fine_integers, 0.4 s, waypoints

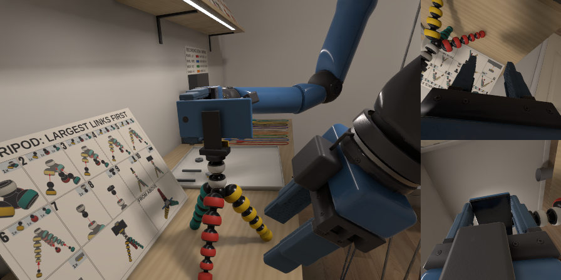R 607 124 1085, 40 92 0, 0 0 -100, 67. L 514 353 990, 49 -41 -77, 26 91 -32, 50. Base. Camera 589 592 1167, -3 -96 -26, -100 5 -8
60678,12413,108457,-15468,3219,-3185,6732,51366,35304,99008,2114,25142,-5169,5012,0,0,0

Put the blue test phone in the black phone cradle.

60719,12525,107178,-15397,3257,-3141,5736,51369,35305,99004,2101,25164,-5157,5012,-3,13,1
